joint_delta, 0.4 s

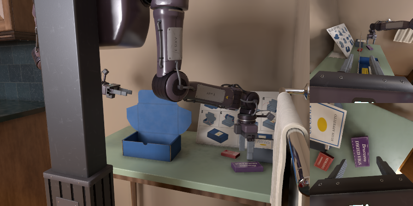R joints -2 -4 34 84 11 -80 22, 359 -422 853, -1 0 -100, -92 -38 1, 82. L joints 28 42 -36 61 -79 43 -8, 469 165 1059, 3 -98 -18, -100 -3 0, 44. Torso joints 945. Base. Camera -649 -485 1226, 90 40 -17, 40 -92 -3

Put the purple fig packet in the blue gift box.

R532506521380483593497494 B500500500
